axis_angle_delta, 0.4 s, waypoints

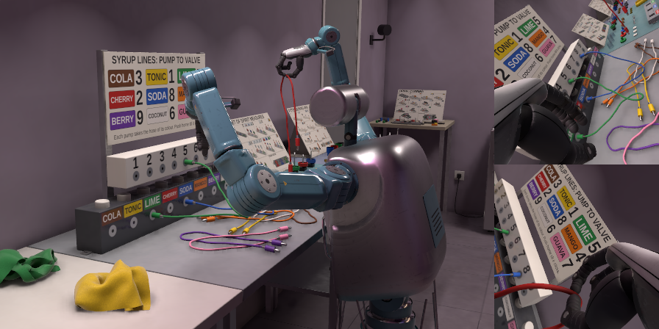R 488 -308 459, 36 4 -93, 75 58 31, 0, tips 18 37 106, 22 53 108, 6 45 63. L 422 369 296, 8 -17 -98, -58 79 -19, 25, tips 15 -27 124, 24 -67 125, 6 -67 125. Base. Camera -337 1628 520, 44 -88 -18, -89 -45 0

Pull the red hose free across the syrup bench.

right position: 0.0 0.0 0.0; thumb: 0.0 0.9 -0.5; index: -0.1 -0.8 -0.5; middle: 0.0 0.0 0.0
left gripper: 2.5; thumb: 0.0 0.0 0.0; index: 0.0 0.0 0.0; middle: 0.0 0.1 0.0
